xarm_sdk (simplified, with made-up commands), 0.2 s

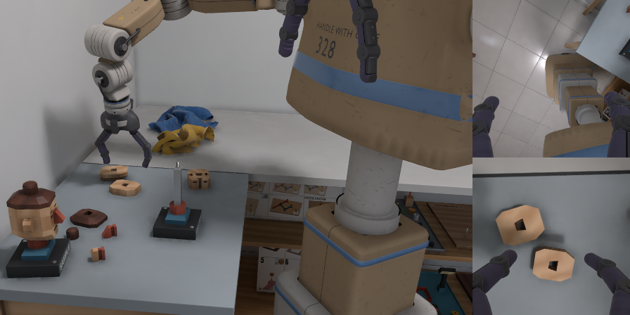R 367 -473 851, -12 -17 -98, -82 58 0, 84, tips 0 -51 146, 0 49 147. L 298 178 1218, 0 0 -100, 0 -100 0, 126, tips 0 75 146, 0 -74 147. Base. Camera 623 589 1299, -44 -82 -37, -89 46 4
right.set_servo_cartesian([367.4, -472.6, 851.1, -180.0, -12.1, -125.2])
right.set_gripper_position(563)
right.move_thumb(0.0, -50.7, 145.7)
right.move_index(0.0, 49.5, 146.5)
left.set_servo_cartesian([298.0, 177.8, 1218.1, 180.0, 0.1, 0.1])
left.set_gripper_position(850)
left.move_thumb(0.0, 74.5, 146.0)
left.move_index(0.0, -74.0, 146.6)
base.move(0.0, 0.0, 0.0)

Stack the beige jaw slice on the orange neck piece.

right.set_servo_cartesian([375.8, -500.7, 850.1, -180.2, -6.7, -116.8])
right.set_gripper_position(573)
right.move_thumb(0.0, -51.3, 145.7)
right.move_index(0.0, 50.3, 146.5)
left.set_servo_cartesian([297.5, 177.3, 1218.4, 179.9, 0.1, 0.1])
